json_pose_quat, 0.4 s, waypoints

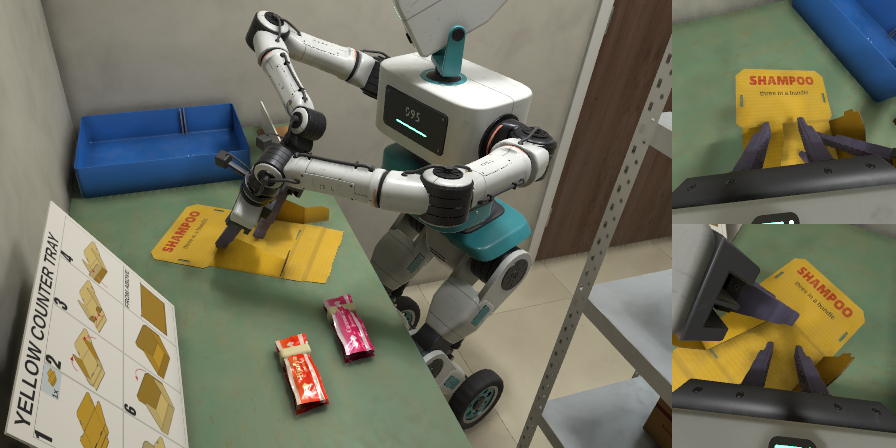R 501 -84 18, 49 -6 -87, -12 -99 0, 40. L 574 -72 40, 17 -54 -82, -70 -65 29, 50. Base. Camera 949 835 748, -48 -66 -58, -82 57 3
{"right": {"position": [0.501, -0.084, 0.018], "rotation": [0.016, 0.966, -0.060, 0.252], "gripper": 0.040}, "left": {"position": [0.574, -0.072, 0.040], "rotation": [0.234, 0.890, -0.346, 0.184], "gripper": 0.050}, "base": [0.000, 0.000, 0.000]}

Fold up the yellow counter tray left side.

{"right": {"position": [0.501, -0.084, 0.007], "rotation": [0.017, 0.968, -0.061, 0.245]}, "left": {"position": [0.598, -0.047, 0.068], "rotation": [0.208, 0.892, -0.354, 0.190], "gripper": 0.051}, "base": [0.000, 0.000, 0.001]}
